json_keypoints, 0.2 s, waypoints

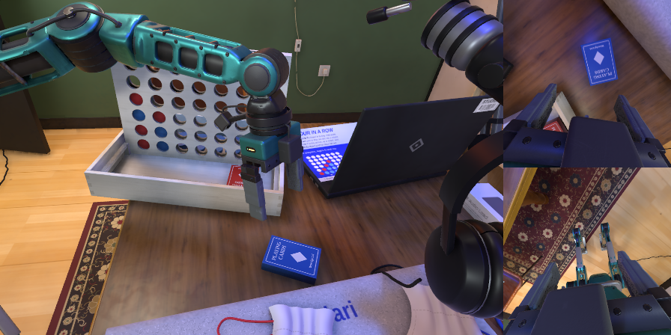R 347 15 205, 0 0 -100, 0 -100 0, 94. L 566 538 103, 25 -2 -97, -11 -99 0, 94. Camera 750 167 454, -44 68 -58, 81 58 6
{"right": {"points": [346.4, 14.5, 325.2, 346.6, 71.6, 205.2, 346.5, -42.4, 205.2]}, "left": {"points": [535.9, 540.8, 219.0, 559.5, 481.3, 102.5, 571.6, 594.7, 102.9]}}

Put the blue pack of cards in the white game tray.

{"right": {"points": [346.5, 14.6, 325.0, 346.7, 71.6, 205.0, 346.6, -42.4, 205.0]}, "left": {"points": [545.5, 520.2, 203.8, 598.2, 469.6, 92.8, 585.0, 582.8, 93.4]}}
